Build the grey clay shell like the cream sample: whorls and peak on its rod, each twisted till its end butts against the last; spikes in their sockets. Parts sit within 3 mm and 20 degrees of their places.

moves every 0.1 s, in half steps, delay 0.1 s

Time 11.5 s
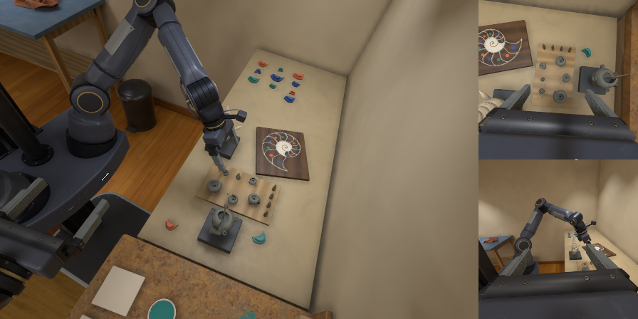C553 R442610308527507596596502473110e355583273 L516667378541590488473499404110e452589448

L484540499492444502485
L480546499492434502500
L478550499492430502479
L480548499492428502500
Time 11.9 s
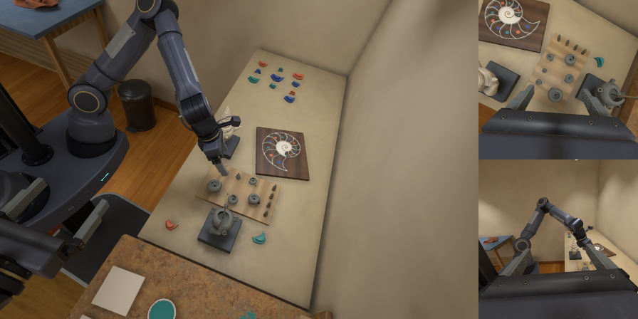C553 R442610308527507596596502473110e355583273 L512676378541591501517494402088e456590441

L478550499490428502493e539524462
L478548501490428502500
L476550501492428502494
L478548497492432502500
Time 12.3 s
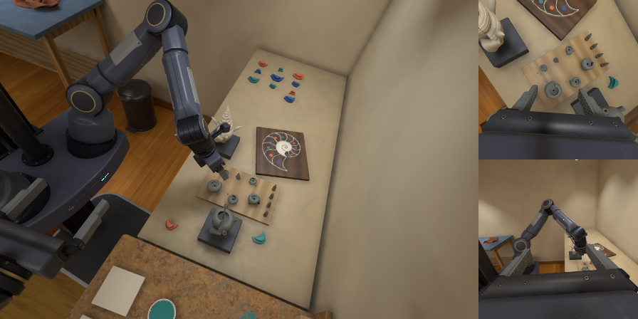C553 R442610308527507596596502473110e355583273 L508687377535592516564488424075e464594432

L478548497492434502497
L484544501494448502500
L488544500496462500500
L494538502498478500500
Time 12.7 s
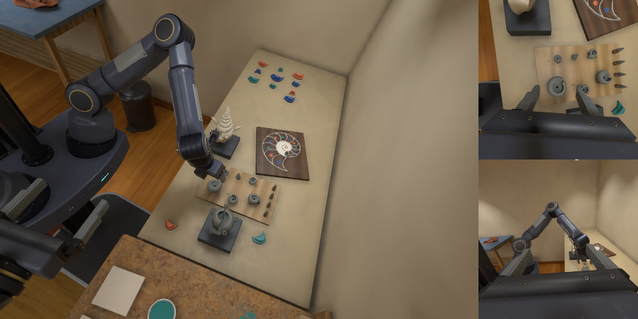C553 R442610308527507596596502473110e354583273 L505697377526593524588487455072e469600426

L500528502498492500500e516524497
L502516504
hold
hold
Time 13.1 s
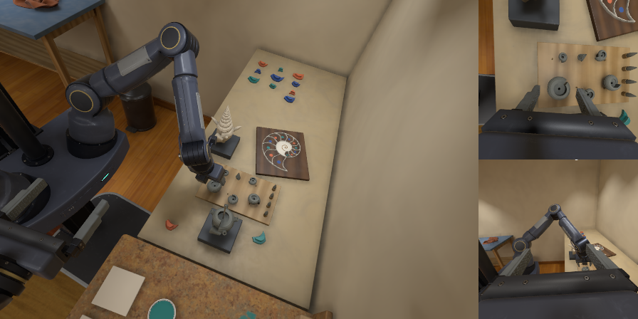C553 R442610308527507596596502473110e354583273 L505701377525594524590486458072e471603425

hold
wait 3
L502510502
L506524502
L508538502500498500500
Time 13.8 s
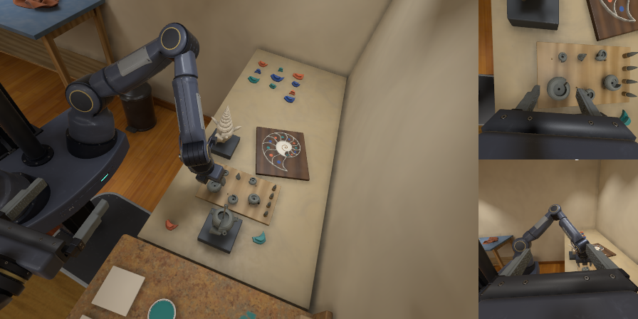C553 R442610308527507596596502473110e354583273 L506704377525594524590486458072e472604425

L508544504
L506538504
L504526504
L502512502
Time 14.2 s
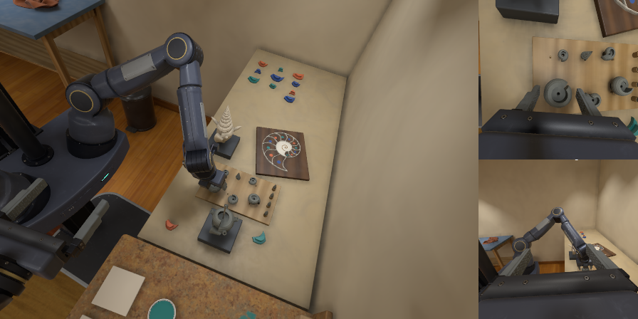C553 R442610308527507596596502473110e354583273 L507712378525594524590487459072e475609423

L500502502
hold
L498498502500500498481
hold
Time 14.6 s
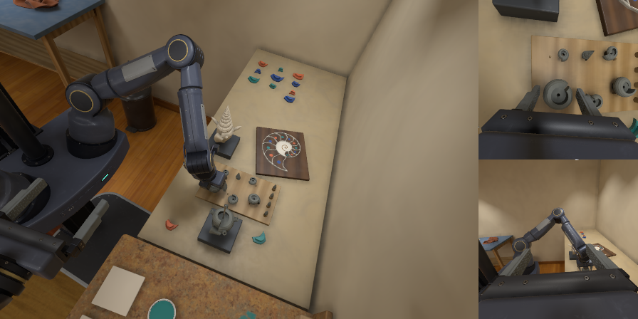C553 R442610308527507596596502473110e354583273 L508712378526594524590486459072e475609423

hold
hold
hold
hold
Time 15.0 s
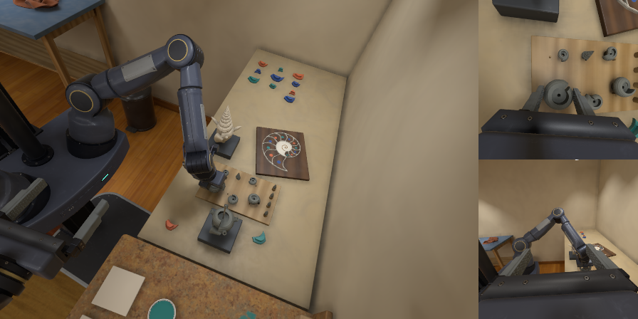C553 R442610308527507596596502473110e354583273 L508712378526593524590486459057e475609423

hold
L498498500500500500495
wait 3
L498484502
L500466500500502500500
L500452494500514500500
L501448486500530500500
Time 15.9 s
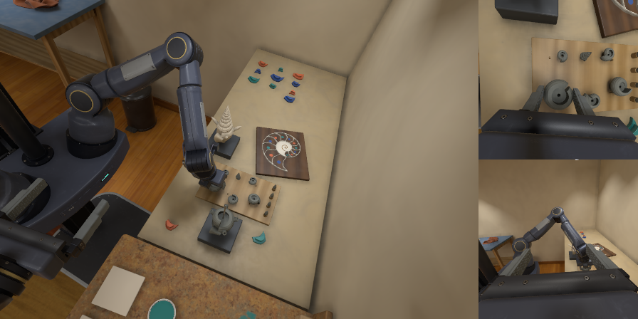C553 R442610308527507596596502473110e354583273 L508708378526594524589486457057e473605424

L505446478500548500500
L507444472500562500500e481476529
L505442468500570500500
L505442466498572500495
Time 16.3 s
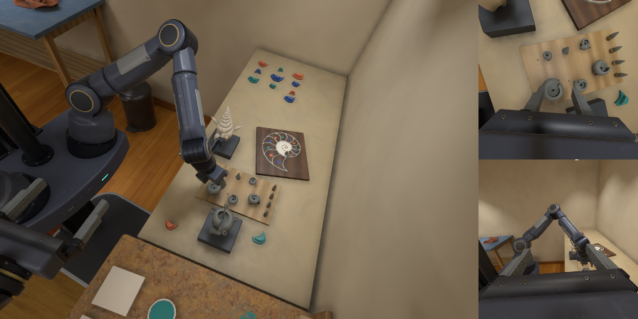C553 R442610308527507596596502473110e355583273 L509696372533594513568486428052e469600429

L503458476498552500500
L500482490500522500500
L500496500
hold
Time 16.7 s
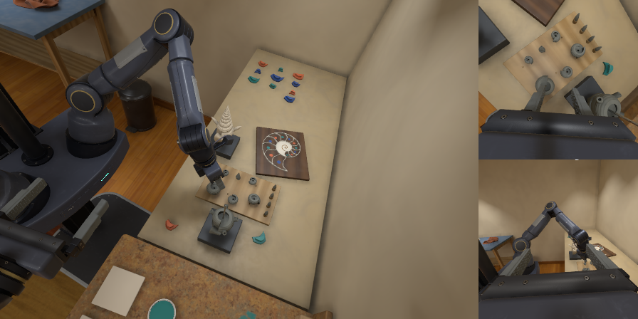C553 R442610308527507596596502473110e355583273 L509690368535594502543486411047e467598432

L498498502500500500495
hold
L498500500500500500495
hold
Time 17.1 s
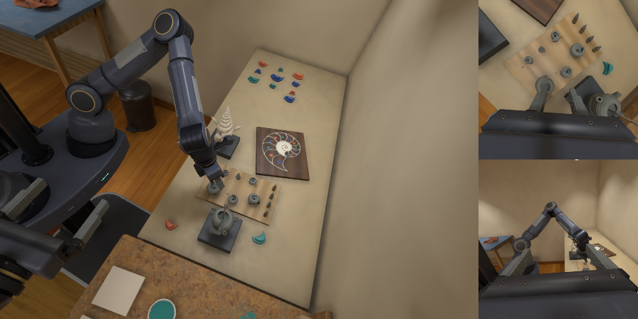C553 R442610308527507596596502473110e355583273 L510690368535594502543486411037e467598432

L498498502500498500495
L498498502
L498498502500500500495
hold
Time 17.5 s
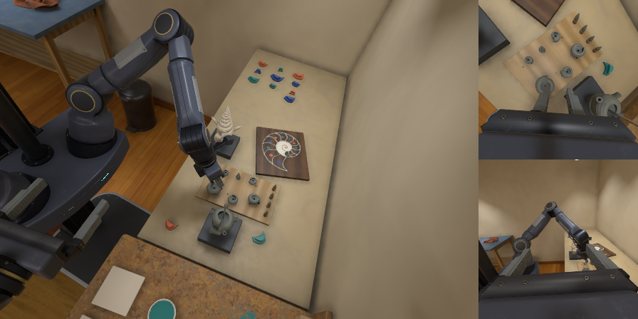C553 R442610308527507596596502473110e355583273 L509690368535594503544486411027e467598432

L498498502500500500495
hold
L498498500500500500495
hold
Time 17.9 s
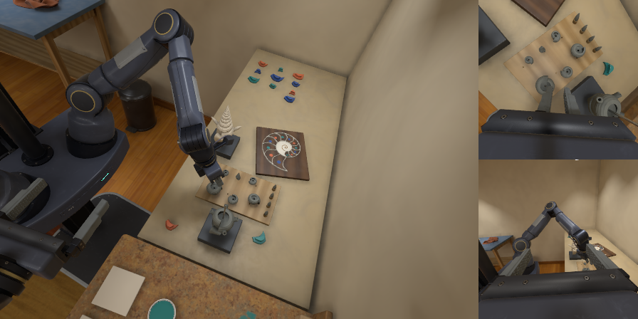C553 R442610308527507596596502473110e355583273 L509690368535594503544487411017e467598432

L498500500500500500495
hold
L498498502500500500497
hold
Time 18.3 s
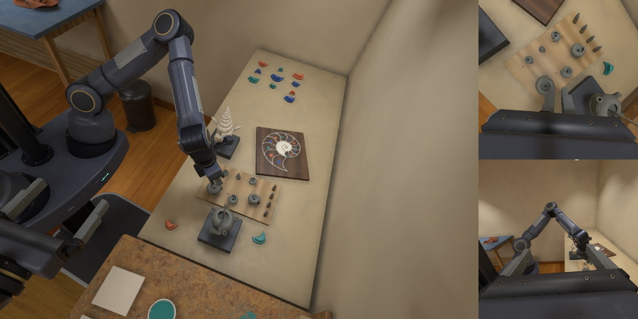C553 R442610308527507596596502473110e355583273 L509690368535594503544487411008e467598432

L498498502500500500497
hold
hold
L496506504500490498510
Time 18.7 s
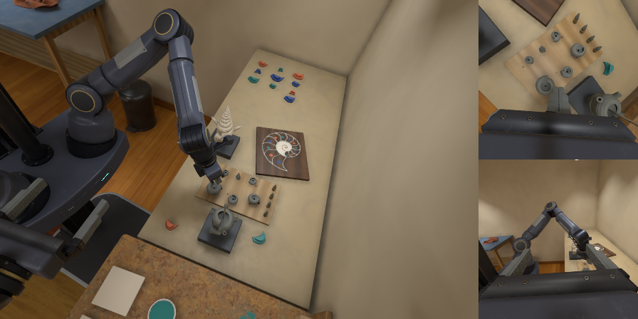C553 R442610308527507596596502473110e355583273 L509689368534594503544487411000e467598432

L494514508500480498540
L489526516500464500500
L485536523498450500540
L483540523500446500540
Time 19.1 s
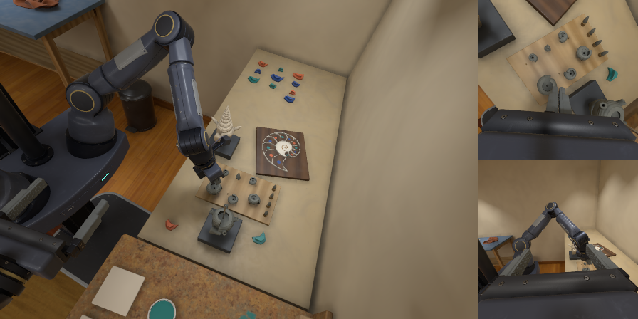C553 R442610308527507596596502473110e355583273 L508694371534594509560486421016e468599429

L483536521500450500540
L487526515500464500534
L490516510500476498500
L494506506
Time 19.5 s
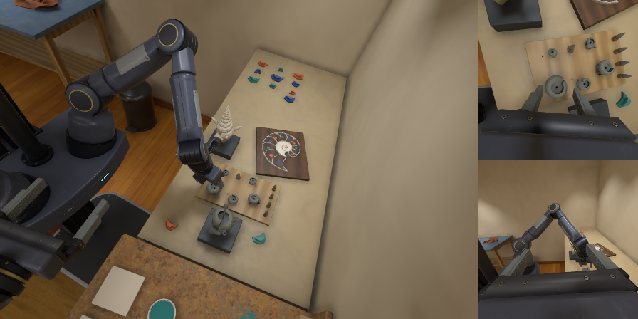C553 R442610308527507596596502473110e355583273 L505701374529594519582486444072e471601425

L496500504500496500500
hold
L500498500
hold
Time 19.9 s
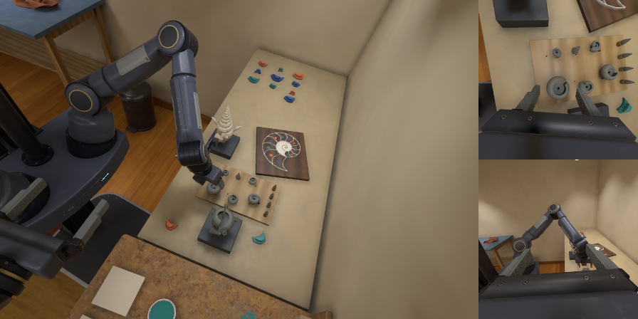C553 R442610308527507596596502473110e354583273 L505701375529594520583486447072e471601425

hold
hold
L500510502500502500500
L504524504e514522499
L508540504
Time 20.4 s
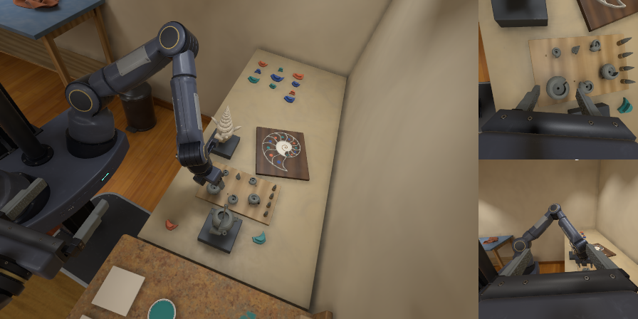C553 R442610308527507596596502473110e355583273 L506704375529594520583486446072e472603424

L508546504
L506538504500500500500
L504524504
L502512502
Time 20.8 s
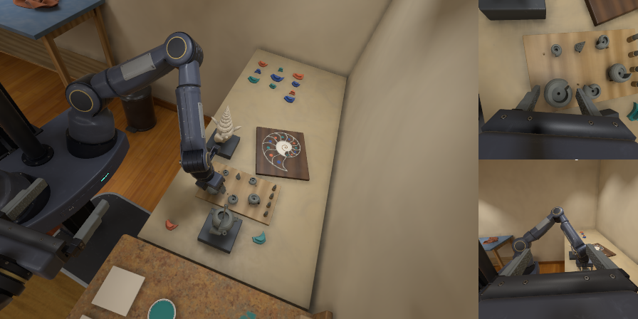C553 R442610308527507596596502473110e354583273 L507712375529594520583486446072e475608423

hold
hold
L498498500500500500481
hold
hold
